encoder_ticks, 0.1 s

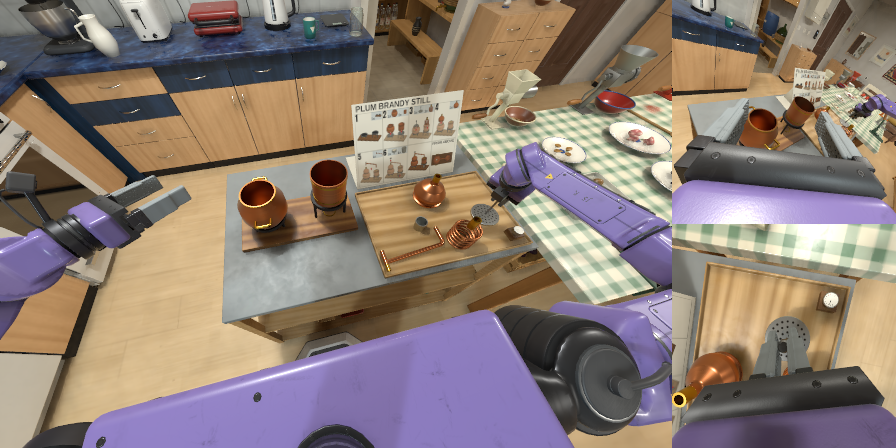R joints 113 98 58 104 32 92 53, 424 -611 904, 15 -40 -90, -93 -36 1, 15. L joints 138 111 49 139 101 33 -19, 462 228 1130, 69 -69 -19, -65 -72 24, 94. Torso joints 747. Base. Camera 117 -17 1449, 52 -12 -84, -23 -97 0
3334,3164,2710,3226,2411,3097,2651,15,3616,3308,2606,3626,3196,2419,1826,94,747,0,0,2048

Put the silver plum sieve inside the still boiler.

3364,3104,2747,3239,2432,3152,2579,0,3616,3310,2607,3628,3196,2421,1825,94,747,0,0,2048
